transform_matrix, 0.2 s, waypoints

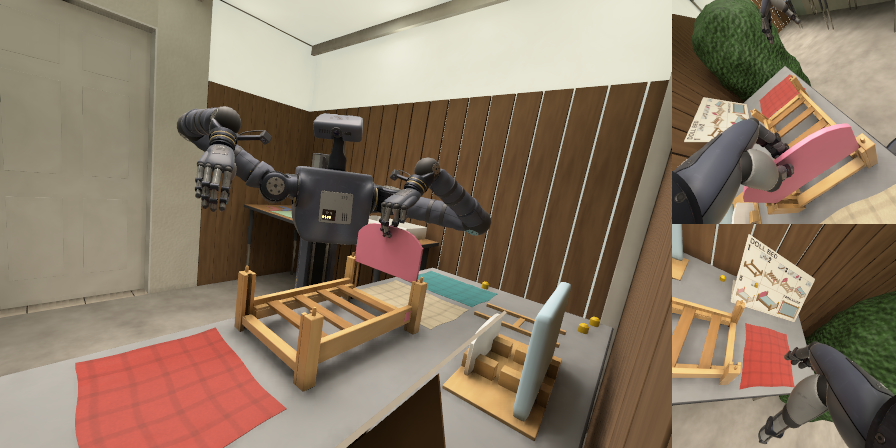R 443 -360 293, 0 0 -100, 100 0 0, 96, tips 15 -12 123, 21 106 124, 4 106 125, -13 107 122, -28 104 102. L 409 89 247, 1 -4 -100, -45 89 -4, 1, tips 14 -38 124, 22 -55 125, 6 -54 125, -10 -43 56, -22 -42 51. Base. Camera 1195 -282 390, -95 26 -16, 24 96 13
right matrix: 0.000 1.000 0.000 0.443 1.000 0.000 0.000 -0.360 0.000 0.000 -1.000 0.293; gripper: 0.096; thumb: 0.015 -0.012 0.123; index: 0.021 0.106 0.124; middle: 0.004 0.106 0.125; ring: -0.013 0.107 0.122; little: -0.028 0.104 0.102
left matrix: -0.892 -0.452 0.011 0.409 -0.452 0.891 -0.038 0.089 0.007 -0.039 -0.999 0.247; gripper: 0.001; thumb: 0.014 -0.038 0.124; index: 0.022 -0.055 0.125; middle: 0.006 -0.054 0.125; ring: -0.010 -0.043 0.056; little: -0.022 -0.042 0.051
base: 0.000 0.000 0.000

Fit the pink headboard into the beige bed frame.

right matrix: 0.000 1.000 0.000 0.443 1.000 0.000 0.000 -0.360 0.000 0.000 -1.000 0.292
left matrix: -0.896 -0.445 0.000 0.409 -0.445 0.895 -0.043 0.089 0.019 -0.039 -0.999 0.239; gripper: 0.000; thumb: 0.016 -0.075 0.104; index: 0.019 -0.034 0.115; middle: 0.005 -0.033 0.112; ring: -0.011 -0.042 0.056; little: -0.021 -0.042 0.051
base: 0.001 0.000 0.000
